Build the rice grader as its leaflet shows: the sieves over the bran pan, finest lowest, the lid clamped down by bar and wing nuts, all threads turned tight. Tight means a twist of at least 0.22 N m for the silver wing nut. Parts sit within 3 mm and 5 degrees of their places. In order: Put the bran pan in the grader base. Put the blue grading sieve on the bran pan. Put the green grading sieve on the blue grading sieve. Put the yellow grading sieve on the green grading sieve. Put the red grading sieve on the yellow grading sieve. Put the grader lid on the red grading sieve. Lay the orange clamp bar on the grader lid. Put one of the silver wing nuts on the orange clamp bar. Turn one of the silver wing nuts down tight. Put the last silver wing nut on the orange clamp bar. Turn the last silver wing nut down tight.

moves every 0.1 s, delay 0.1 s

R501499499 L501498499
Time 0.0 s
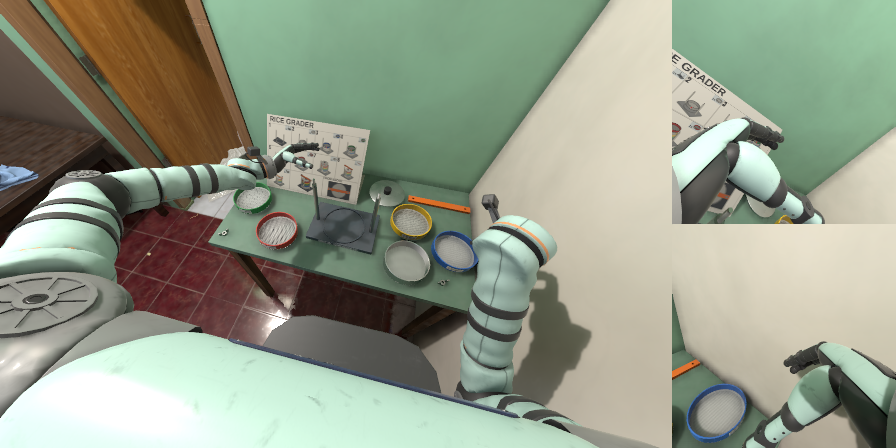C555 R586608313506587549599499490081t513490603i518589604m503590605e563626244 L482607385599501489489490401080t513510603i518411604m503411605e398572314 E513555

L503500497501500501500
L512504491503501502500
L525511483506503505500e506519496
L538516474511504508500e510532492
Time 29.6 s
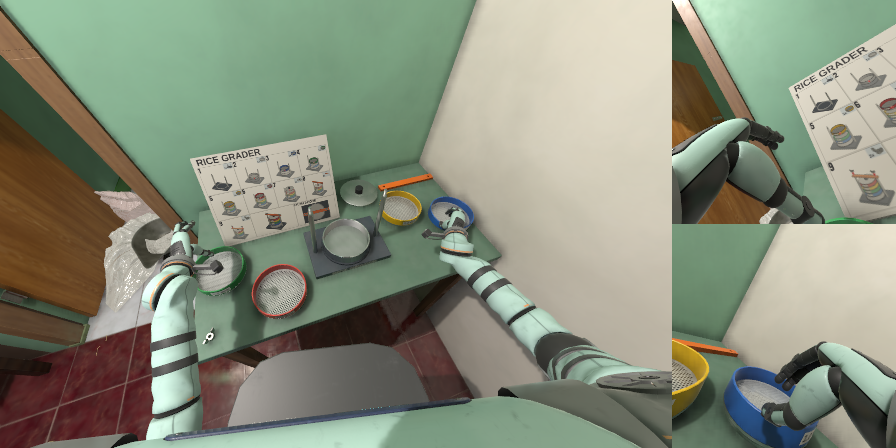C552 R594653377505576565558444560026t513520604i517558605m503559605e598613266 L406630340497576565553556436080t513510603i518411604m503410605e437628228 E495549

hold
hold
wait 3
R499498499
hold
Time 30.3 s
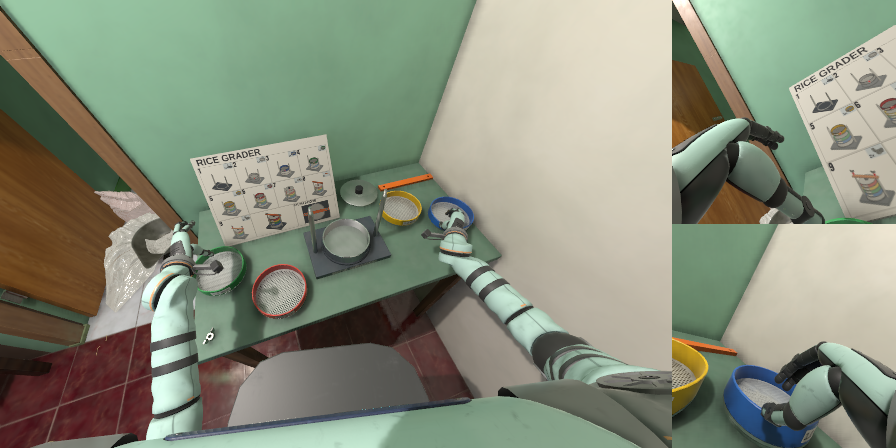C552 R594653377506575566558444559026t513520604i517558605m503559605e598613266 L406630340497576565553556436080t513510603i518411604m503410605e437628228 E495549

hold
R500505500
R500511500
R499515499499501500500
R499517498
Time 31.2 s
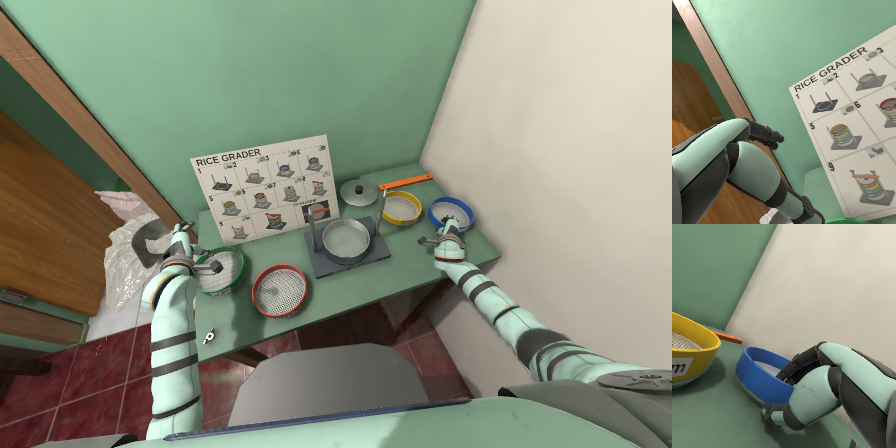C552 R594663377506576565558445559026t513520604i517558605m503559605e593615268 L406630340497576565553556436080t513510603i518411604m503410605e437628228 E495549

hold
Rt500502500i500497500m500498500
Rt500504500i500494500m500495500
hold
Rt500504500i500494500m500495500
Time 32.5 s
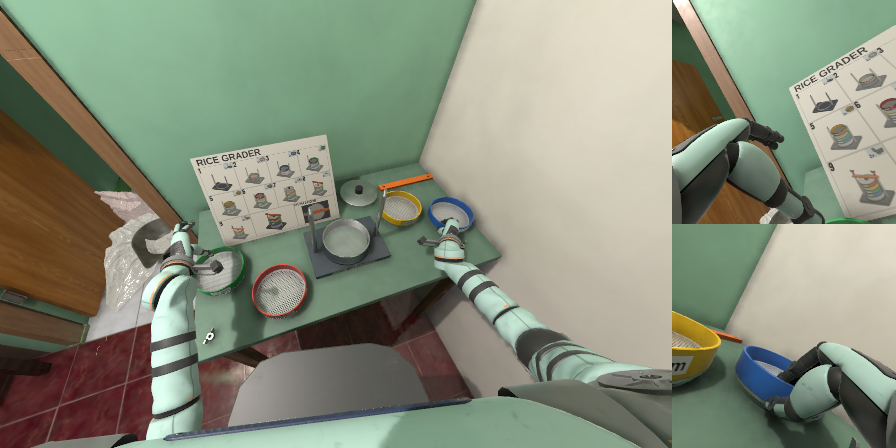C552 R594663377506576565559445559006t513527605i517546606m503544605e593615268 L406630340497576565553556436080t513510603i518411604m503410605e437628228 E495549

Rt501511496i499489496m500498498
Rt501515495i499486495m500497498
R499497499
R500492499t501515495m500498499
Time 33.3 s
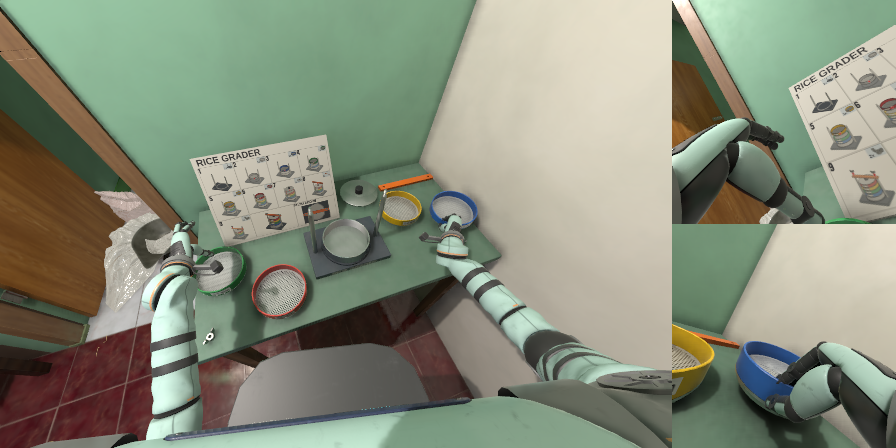C552 R594657377506576565559445559000t513529604i518542605m503542603e595614267 L406630340497576565553556436080t513510603i518411604m503410605e437629228 E495549

R499482499
R499490499
hold
R500497500501500499500
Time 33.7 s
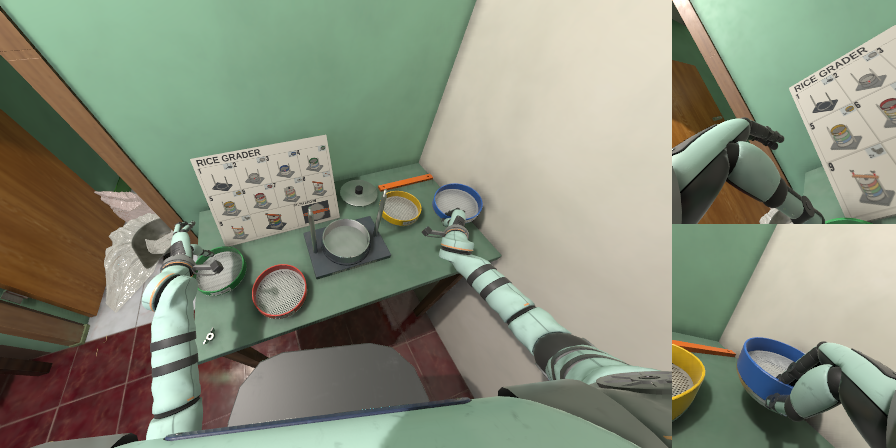C552 R594651377506576565559445559000t513529604i518542606m503542603e598613266 L406630340497576565553556436080t513510603i518411604m503410605e437628228 E495549

hold
hold
R494493493500499499500
R489490487500498500500
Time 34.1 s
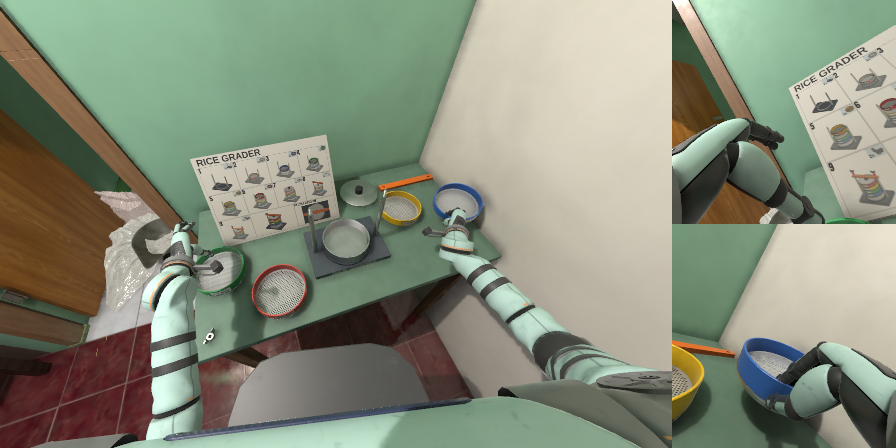C552 R594651377506576565558445559000t513529604i518542606m503542603e598613266 L406630340497576565553556436080t513510603i518411604m503410605e437628228 E495549

R481489479499496501500
R473489472498495501500e507501479
R468491467498494501500e507501477
R465492464497492501500
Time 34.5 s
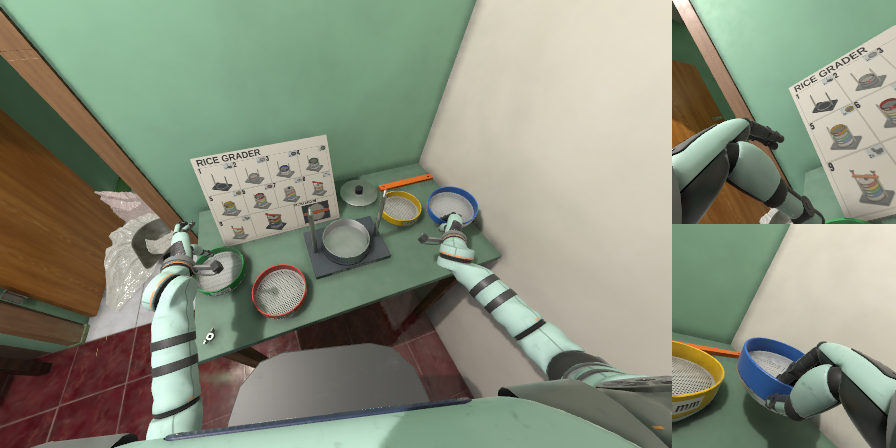C552 R584647367501578563555447564000t513529604i518542606m503542603e601613258 L406630340497576565553556436080t513510603i518411604m503410605e437628228 E495549

R464493462497491501500
R464494462497491502500
R463494463496491502500t502515494m500498499e504498480
R462494463496490502500e504497483
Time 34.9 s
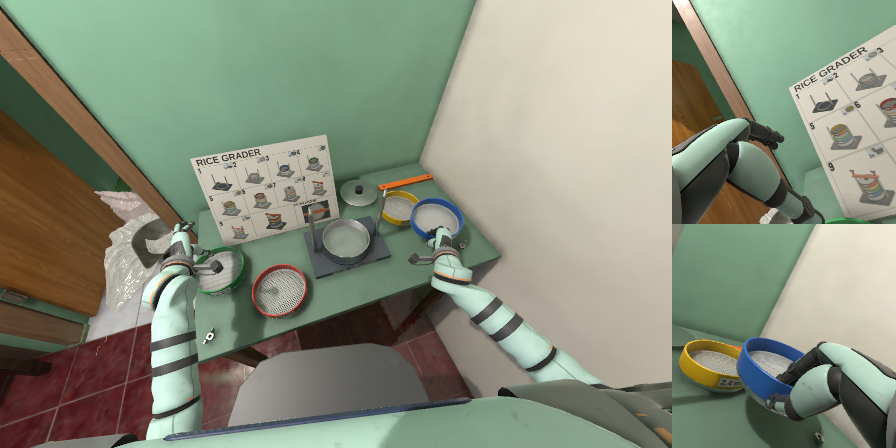C552 R568645350491581558548452574000t513529604i518542606m503542603e602614247 L406630340497576565553556436080t513510603i518411604m503410605e437628228 E495549

R462495464496490502500e501499484
R461495465496490502500e499501485
R460494466496490503500e497502488
R459494468496490503500e495504491
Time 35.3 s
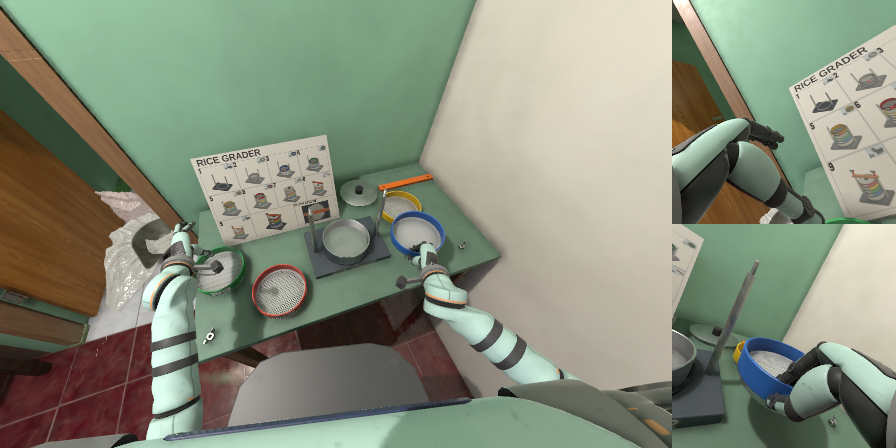C552 R551643335481584550538459583000t513529604i518542606m503542603e603614240 L406631341497576565553556436080t513510603i518411604m503410605e437628228 E495549

R456494471496490502500e490506496
R454493476496490502500
R452490487496490502500
R451489499496490502500e474516524
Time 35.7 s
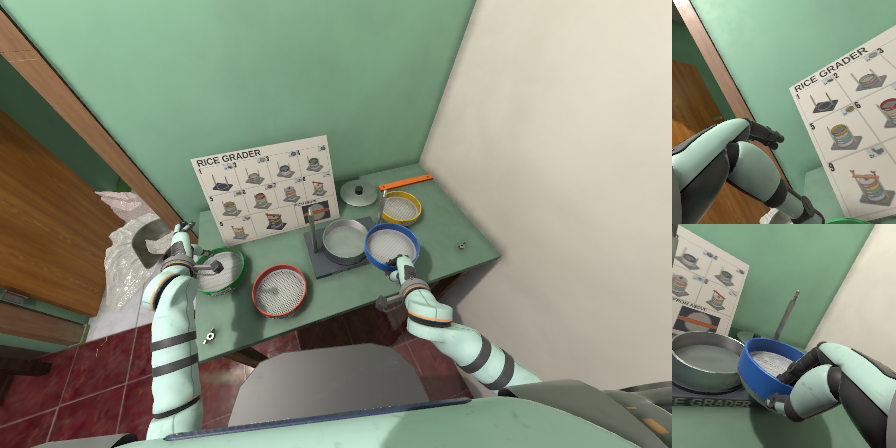C552 R532641324471587541527466590000t513529604i518542606m503542603e598617238 L406631341497576565553556436080t513510603i518411604m503410605e437628228 E495549

R453488514496491502500e473514537
R458489527496492502500
R465493533497492502500
R473499532498494502500
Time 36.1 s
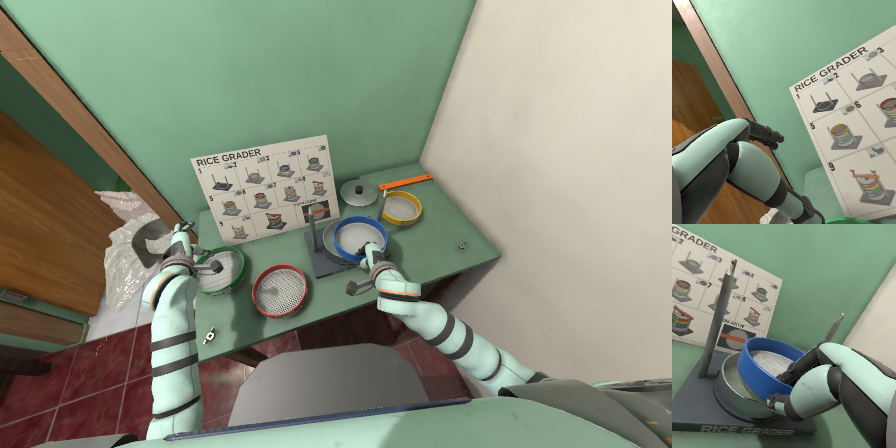C552 R512637331465588532516472595000t514529604i518542606m503542603e586623252 L406631340497576565553556436080t513510603i518411604m503410605e437628228 E495549

R484505522499496502500m501497499
R494509510
R499506502e502498504
hold
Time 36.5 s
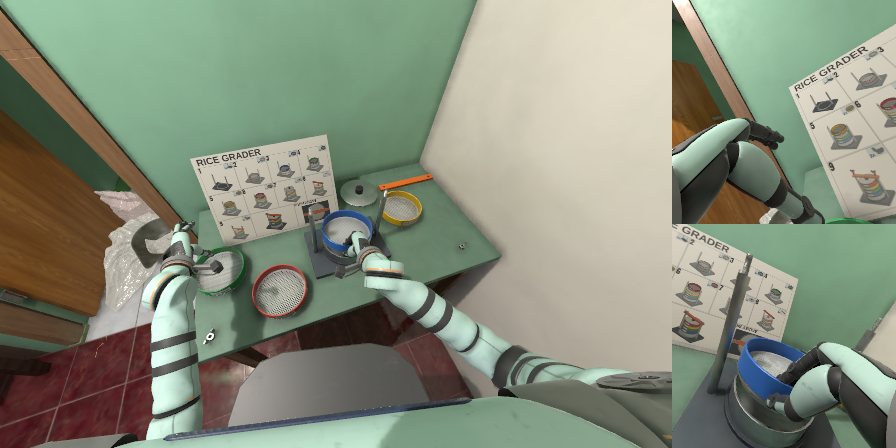C552 R506640339462588528511474596000t514529604i518542606m504541603e581622262 L406631340497576565553556436080t513510603i518411604m503410605e437628228 E495549

R501499499
hold
R500499500
R499501501500500500500
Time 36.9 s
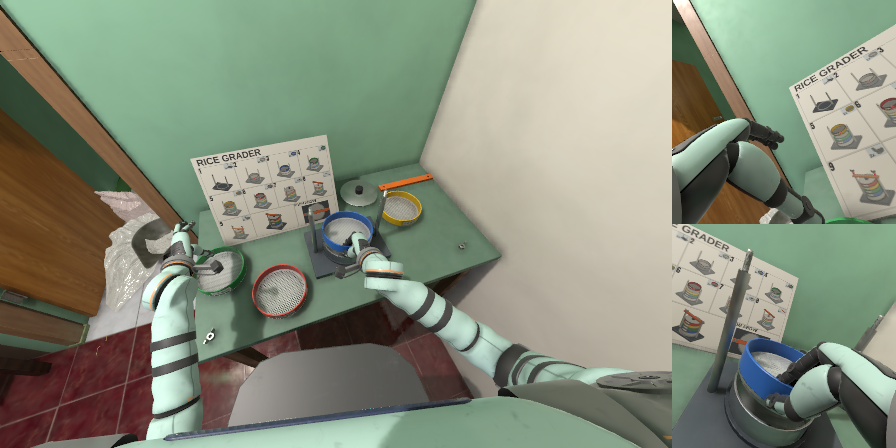C552 R506641339461588528511474596000t514529604i518542606m504541603e581622263 L406631340497576565553556436080t513510603i518411604m503410605e437628228 E495549

R499503501
R499504500
R500504499
R500504499
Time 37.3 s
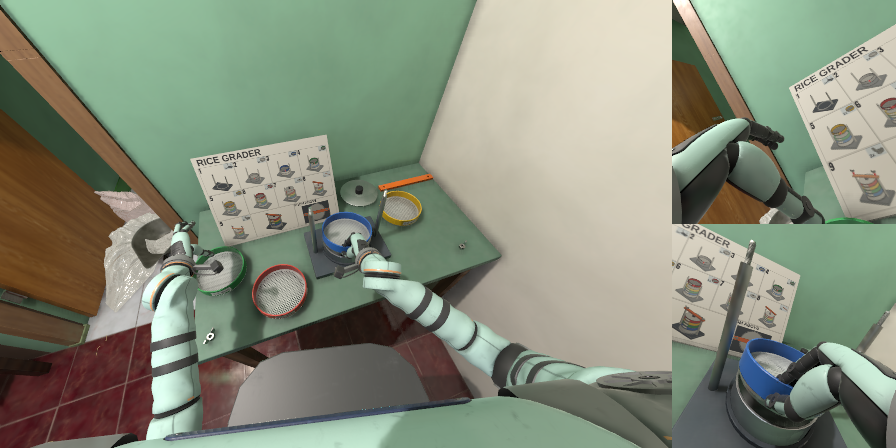C552 R506643340461588528511475596000t514529604i518542606m504541603e581622263 L406631340497576565553556436080t513510603i518411604m503410605e437628228 E495549

R500504499
R501501501i498491496m500498498
R501499503
R501498505
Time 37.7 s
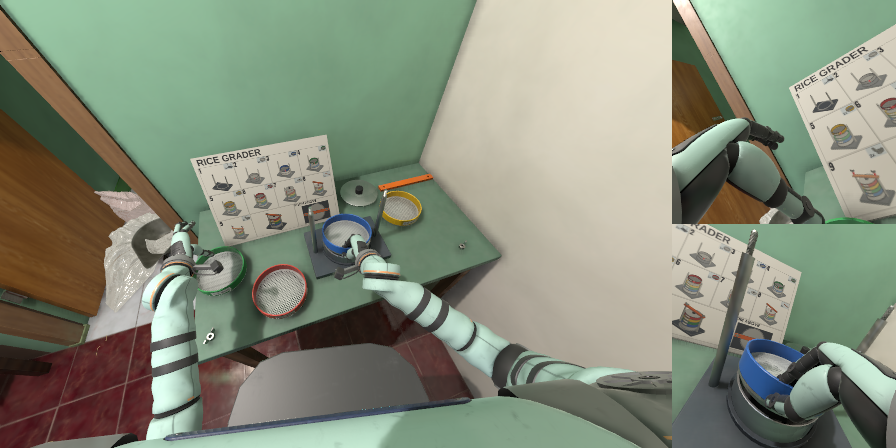C552 R506645340461588528511475596000t514529604i517542605m504541603e581622263 L406631340497576565553556436080t513510603i518411604m503410605e437628228 E495549

R501499505i500492497
R501502502502500500500
R501505500505501500500i500494498
R501507499506501499500
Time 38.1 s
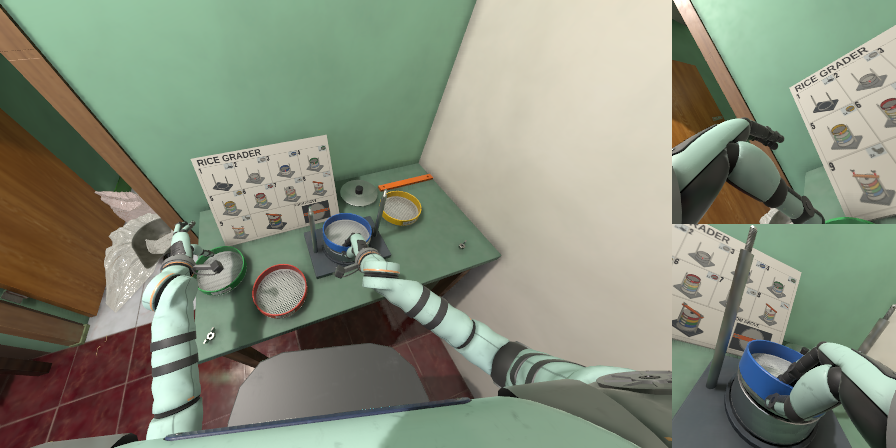C552 R506646342461587529511473596000t514529604i518541605m504541602e581622265 L406630341497576565553556436080t513510603i518411604m503410605e437628229 E495549

R501508499505500499500
R501509500505500499500
R500511499504500499500t500512496i500495498m500499500
R500510500503500499500t499503499i500497499
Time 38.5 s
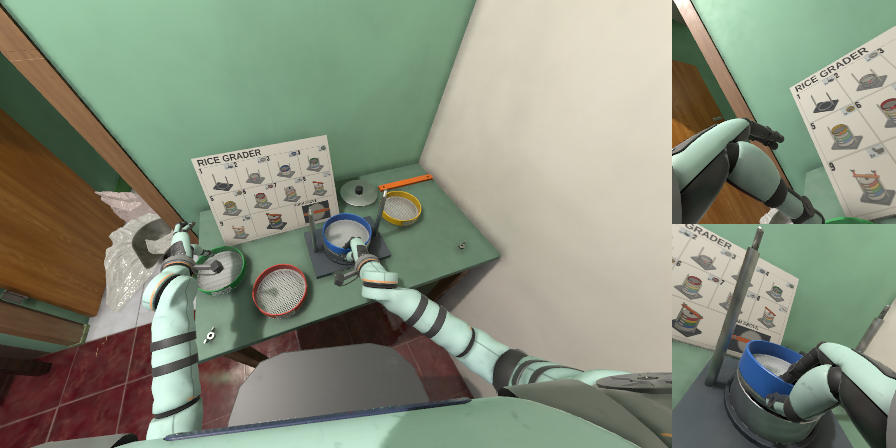C552 R506649341462585536511465593000t515530604i517542605m504541602e581623261 L406630341497576565553556436080t513510603i518411604m503410605e437628229 E495549

Rt499498500i500501500m500499500e501500500
Rt500497500m500501500
Rt500498500i500503500m500502500
R500499498t499498500i500504500m500503500
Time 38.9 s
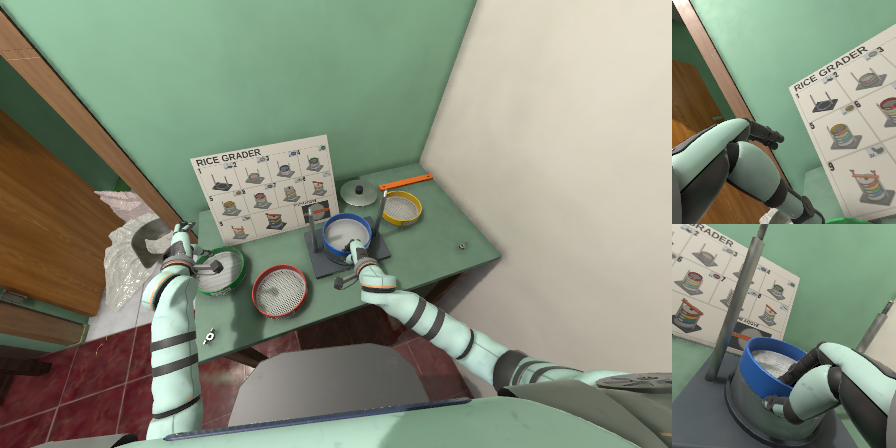C552 R506651341463585537511464593004t515526604i517542605m504542602e581623260 L406631340497576565553556436080t513510603i518411604m503410605e437628228 E495549

Rt499495500i500509500m500508501
Rt498492500i500518499m500512502
Rt499494500m500511502
Rt499499500i501510499m499508501
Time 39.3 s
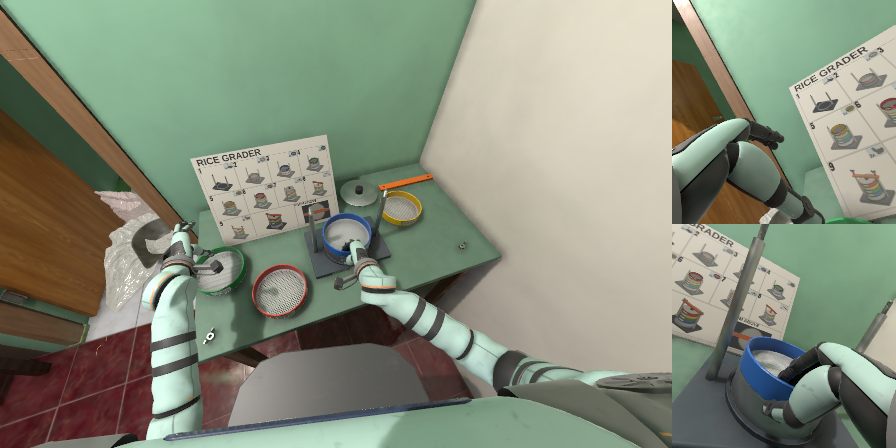C552 R506651341463585537511464593018t514520604i517552605m504550604e581623260 L406631340497576565553556436080t513510603i518411604m503410605e437628228 E495549

Rt499503500i501502500m499504501
Ri501498501
hold
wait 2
R501491499t500498500i500502500m500502500 L503494495t500498501i500502501m500503500e498500496
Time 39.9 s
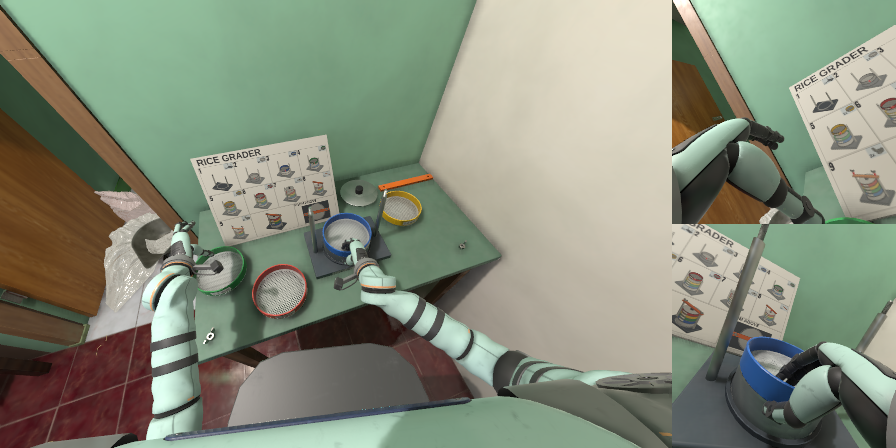C552 R506651341463585537511464593022t513522604i518557606m503556605e581623260 L406631340497576565553556436080t513510603i518411604m503410605e437628228 E495549

R502482499 L507492490t500492501i500508501m500508500e494499489
R508475501499501501500m500502500 L512503481t500489501i500511501m500512500e495497476
R517472503499502501500 L518517472t500488500i500512500m500512500e498495464
R531478507500503501500 L522526467t500488500i500511500m500512500e503493458
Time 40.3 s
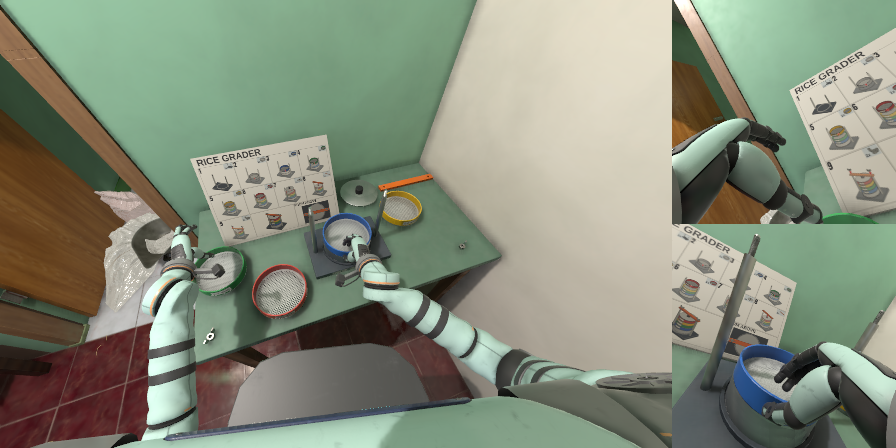C552 R507645341462585537512465593025t512520604i518558606m503558605e582622261 L409630336497576565553556436073t513504605i518419606m504417605e436628222 E495549

R543488511499504502500 L524530466500500501500t500488500i500511500m500512500e507491460
R547496514499504502500 L521533470t500487500i500512500m500512500e510491467
R547501516500504501500 L516534477t500487500i500511500m500512500e517492479
R545504519500504501500 L510529487t500496500i500502500m500501500
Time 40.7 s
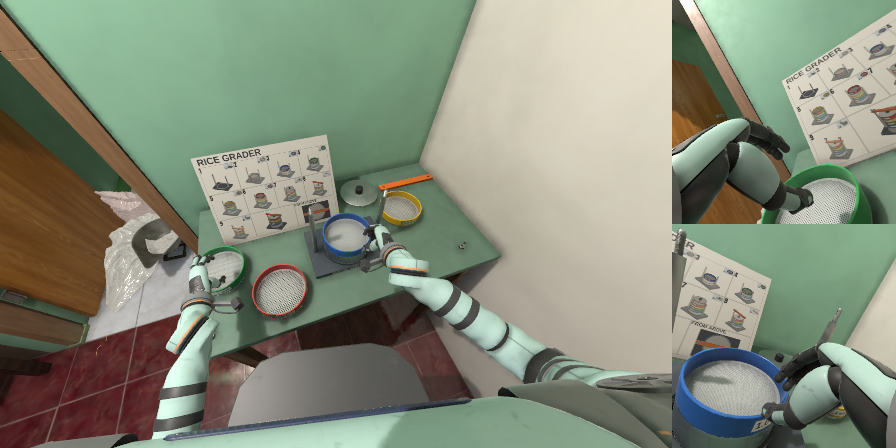C552 R524639346462585538517466593026t512520604i518559606m503558605e594617261 L418644322496576565553557437045t513490605i518432606m504432605e439624206 E495549

R543505521501504501500 L504521494t501485497i500509498m500505499
R542506523501503500500e520484504 L500511498t500499500i500504500m500504500
R541505524501503499500e518484508 L499503499499500500500t500499500i500502500m500503500
R536504524502502499500e513487508 L499499500t500489498i500508499m500505499
